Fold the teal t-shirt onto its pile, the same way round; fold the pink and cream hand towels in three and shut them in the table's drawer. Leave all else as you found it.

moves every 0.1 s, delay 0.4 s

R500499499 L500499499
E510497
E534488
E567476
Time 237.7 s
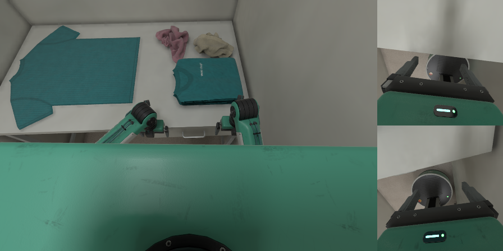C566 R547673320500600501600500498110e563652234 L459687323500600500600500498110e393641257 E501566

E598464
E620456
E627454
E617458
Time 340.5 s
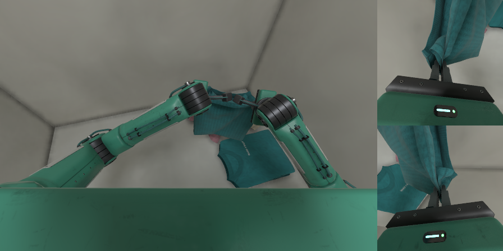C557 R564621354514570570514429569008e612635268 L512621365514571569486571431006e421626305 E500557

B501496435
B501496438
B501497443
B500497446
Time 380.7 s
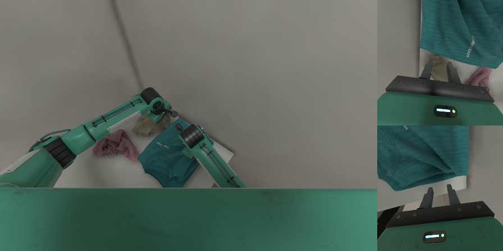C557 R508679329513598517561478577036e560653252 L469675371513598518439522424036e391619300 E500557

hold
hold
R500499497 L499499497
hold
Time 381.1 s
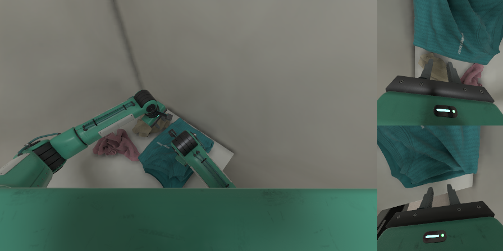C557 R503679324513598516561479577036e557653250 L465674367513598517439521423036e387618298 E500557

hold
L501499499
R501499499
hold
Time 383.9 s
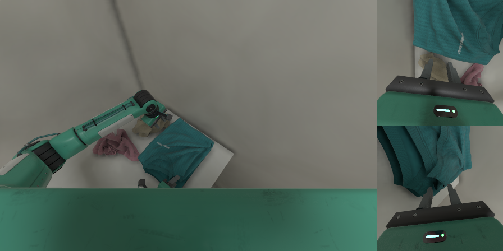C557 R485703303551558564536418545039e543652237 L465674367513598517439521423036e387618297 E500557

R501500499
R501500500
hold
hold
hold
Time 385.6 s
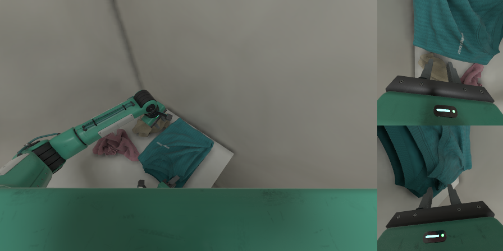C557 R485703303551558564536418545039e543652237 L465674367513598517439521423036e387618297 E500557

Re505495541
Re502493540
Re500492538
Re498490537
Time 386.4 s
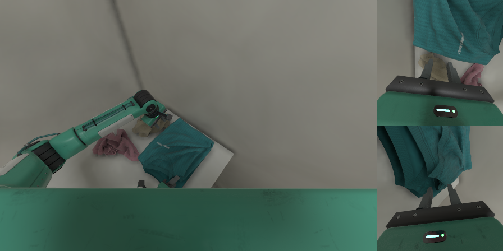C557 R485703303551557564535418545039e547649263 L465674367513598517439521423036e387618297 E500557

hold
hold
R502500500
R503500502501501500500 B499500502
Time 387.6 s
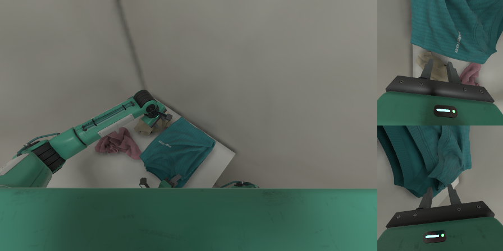C557 R487703305552557563536418544039e548647271 L465674367513598517439521423036e387618297 E500557

R513499510500503500500 B490502515
R514499510501503500500 B490502517
R515499510501503500500 B489502518
R516499511500504500500 B488503518
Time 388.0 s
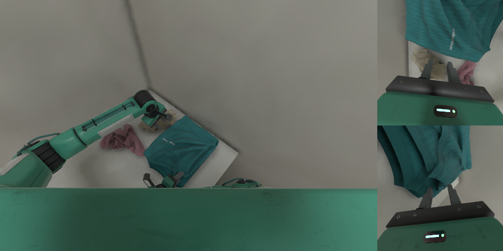C557 R491703309555557561538418543039e550647274 L465674367513598517439521423036e387618298 E500557

R517500512500504500500 B488503519
R516499511500504500500 B488503520
R519499512500504500500 B487503521
R520499513500504500500 B486503522
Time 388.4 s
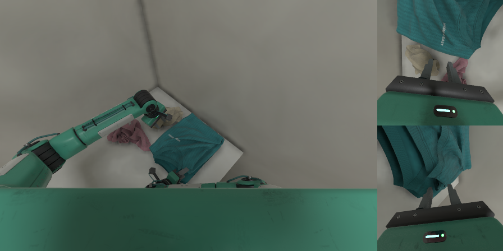C557 R497703314558557559540418541039e554646276 L464674367513598517439521423036e387618298 E500557

R520499512500505500500 B485503522
R521500512500505500500e512497508 B485503523
R521500512500505500500e512496508 B485504524
R521499512501505500500 B485504524
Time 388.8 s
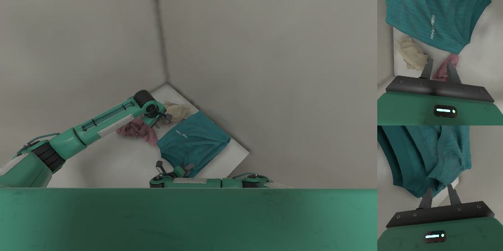C557 R504703319561557555542418538039e559646277 L464674367513598517439521423036e388618298 E500557

R522499512501505500500 B485503524
R523499511500505500500 B484503524
R524499511500505501500 B484504524
R523499510500504501500 B484504524
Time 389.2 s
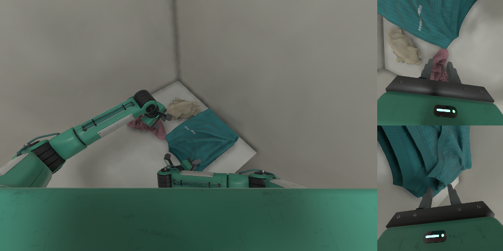C557 R513703325565557550545418535039e564645280 L464674367513598517439521423036e387618299 E500557

R523500511500505500500 B485503525
R524500511500505499500 B485503525
R524499509500505500500 B485503524
R523499508500505500500e513496505 B485503523
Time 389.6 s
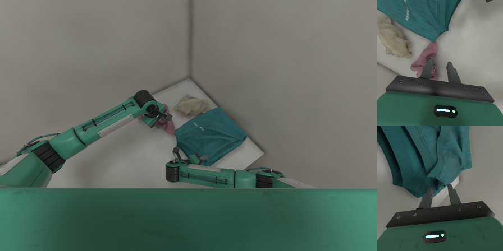C557 R523703330568557545548418531039e570644281 L464674367513598517439521423036e387618299 E500557

R523499508500505500500e512495506 B485503523
R522499508500504500500 B485504523
R522500507500504500500 B486504522
R521499506501504500500 B486503522
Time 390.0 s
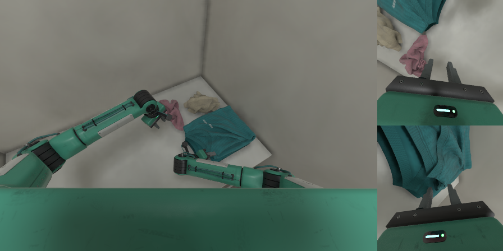C557 R531703334571557540550418528039e575643282 L464674367513598517439521423036e387618297 E500557

R520499506501504500500 B487502520
R520500505500504500500 B488503519
R520500505500504500500 B488503519
R518499504500504500500 B489502518
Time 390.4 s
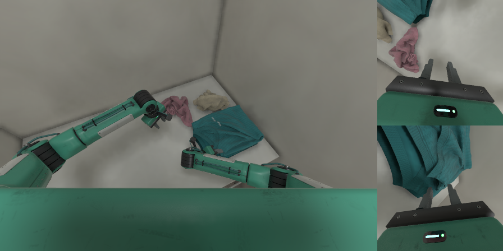C557 R541703338574557535552418525039e581641283 L464674367513598517439521423036e386618297 E500557

R516499503500503500500 B490502516
R516499503500503500500 B490503515
R515499502500503500500 B491502514
R512499502500502500500 B492502513
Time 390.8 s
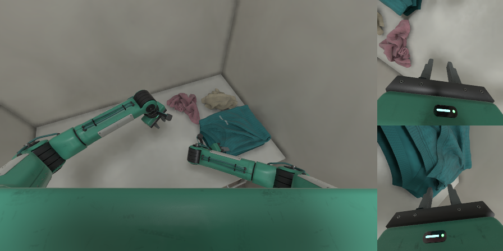C557 R549703341576557531553418521039e585640283 L464674367513598517439521423036e386618297 E500557

R512500502500502500500 B493502511
R511500502500502500500 B493501510
R509499500500502500500 B495501508
R508499500 B496501507
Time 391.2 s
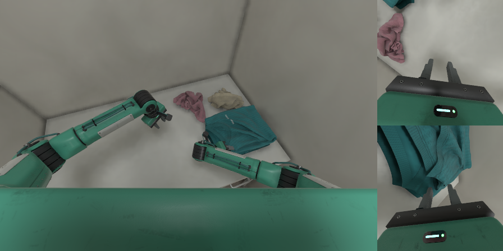C557 R557703343578557527554418519039e589639283 L464674367513598517439521423036e387618298 E500557

R506500500500501500500 B496501505
R503500500 B497501504
R502499499e501497504 B499501503
hold
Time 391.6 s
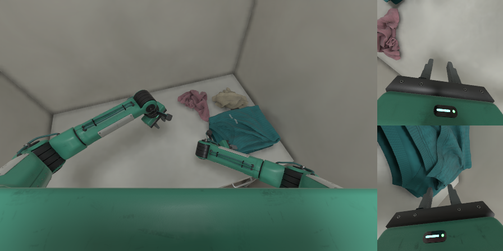C557 R561703343578557525555418517039e591639283 L464674367513598517439521423036e386618297 E500557

R501499501
hold
hold
hold
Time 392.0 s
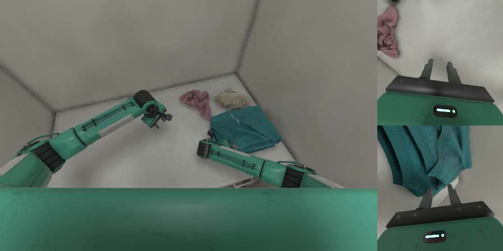C557 R562703344578557524555418517039e592638283 L464674367513598517439521423036e386618297 E500557

hold
hold
R492500500
R484500501
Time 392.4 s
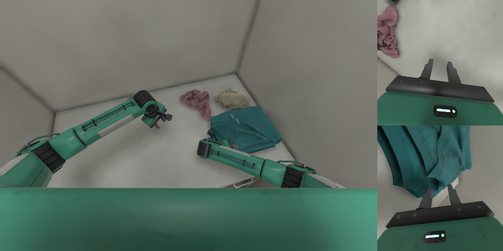C557 R562703344578557524555418517039e592638283 L464674366513598517439521423036e386618297 E500557

R483500503
R488500505
R492502510
R495503513
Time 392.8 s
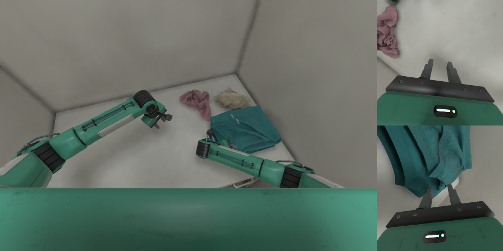C557 R560704344578557524555418517039e591638283 L464674367513598517439521423036e386618297 E500557

R496503512
R498503510
R500502506
R504500503
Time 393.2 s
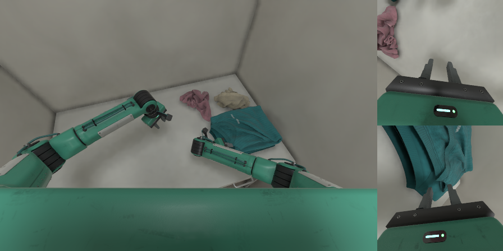C557 R555704348579557524555418517039e585639286 L464674367513598517439521423036e386618297 E500557

R510500502
R515500503
R518499505
R518499505
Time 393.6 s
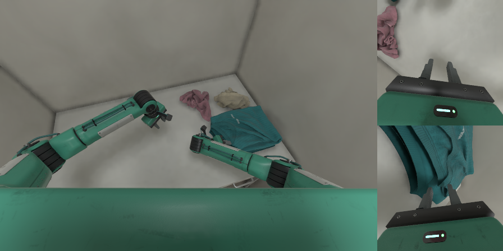C557 R554706352579557524555418517039e581638288 L464674366513598517439521423036e387618297 E500557

R512499503
hold
hold
hold
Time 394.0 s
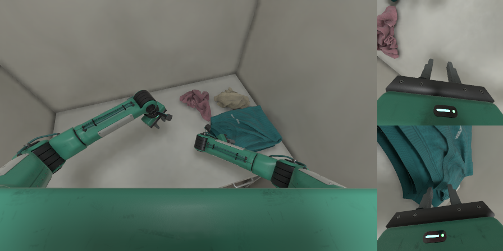C557 R561706354578557524555418517039e585638288 L464674367513598517439521423036e386618297 E500557

hold
hold
hold
hold
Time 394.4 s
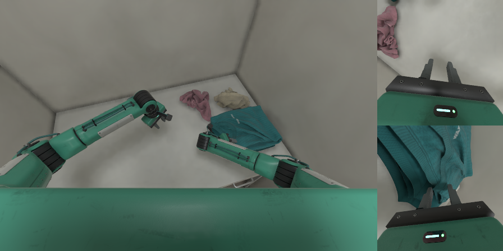C557 R562706354578557524555418517039e587637288 L464674366513598517439521423036e386618297 E500557

hold
R503499499500500500493
R505499500500500500485
R505499500
R503499500500500500490
R502499500500500500490
R502500500500500500494
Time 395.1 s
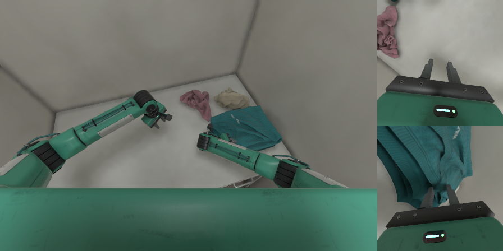C557 R563706354578557524555418517025e587637288 L464674366513598517439521423036e386618297 E500557

hold
R502500499501500500495
R502501499
R501502499
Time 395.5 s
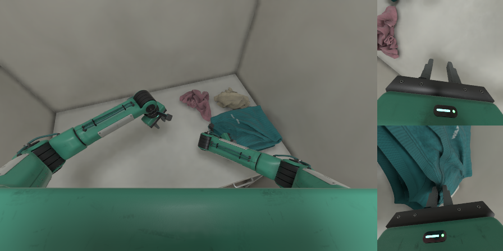C557 R564706355578557524555418517014e588637288 L464674366513598517439521423036e386618297 E500557

hold
hold
hold
R498495497
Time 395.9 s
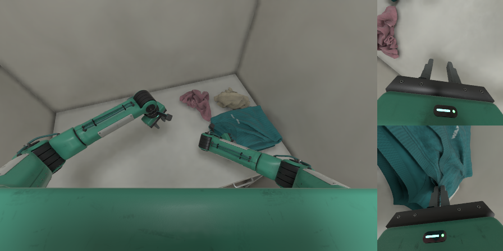C557 R565706355579557524555418516005e588637287 L464674366513598517439521423036e386618297 E500557

R494491495
R493491494e500498504
R492494494
R492497495
R491499494
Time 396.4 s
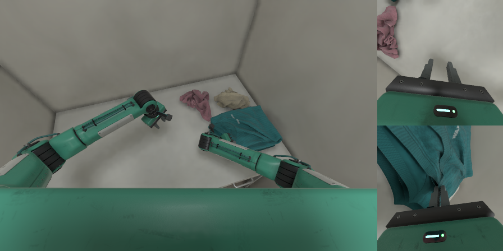C557 R564706354579557524555418517005e588637287 L464674366513598517439521423036e386618297 E500557

R491499493
R491500493
R491501493
R490501493
